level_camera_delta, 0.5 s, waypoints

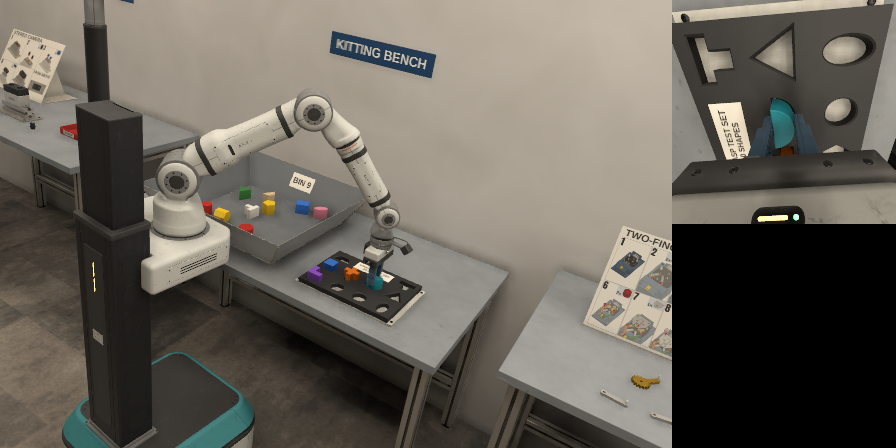R 237 896 1477, 0 100 1, -53 0 -85, 25. Base. Camera 945, 6 44 90, 99 -13 0

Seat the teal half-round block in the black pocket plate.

R500510500500501501476 B500500500
